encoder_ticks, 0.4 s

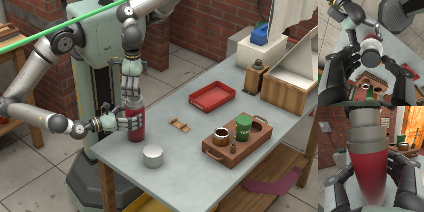R joints -6 50 -7 121 -46 33 130, 414 -100 126, 16 99 0, 99 -16 -1, 70, tips 0 -46 145, 23 42 146, 0 42 146, -23 42 147. L joints 131 -2 -101 97 -71 39 144, 412 -98 240, 0 -1 -100, -68 73 0, 51, tips 0 35 145, 23 -33 147, 0 -34 147, -23 -33 147. Torso joints 625. Base. Camera 1588 -788 1171, -66 45 -60, 57 82 0
1985,2615,1973,3424,1526,2419,3532,70,0,-46,145,23,42,146,0,42,146,-23,42,147,3538,2027,900,3150,1239,2493,3692,51,0,35,145,23,-33,147,0,-34,147,-23,-33,147,625,0,0,2048

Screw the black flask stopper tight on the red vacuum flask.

1984,2615,1974,3424,1527,2419,3531,56,0,-17,140,23,26,144,0,26,144,-23,24,145,3538,2027,900,3150,1239,2493,3691,39,0,31,145,23,-25,147,0,-28,147,-23,-25,147,625,0,0,2048
